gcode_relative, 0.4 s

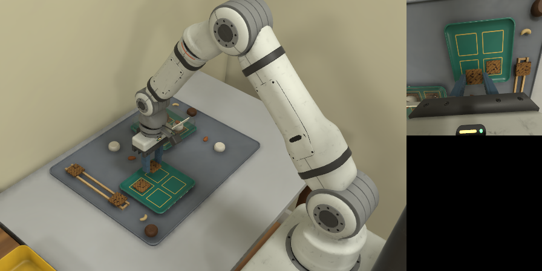R 580 0 854, -1 1 -100, -3 100 1, 39. Base. Camera -72 684 1774, 44 -62 -65, -78 -63 7

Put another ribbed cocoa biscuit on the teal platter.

G91 G1 X-6.0 Y-7.5 Z-9.3 A-0.3 B-0.2 C0.3 S36.2
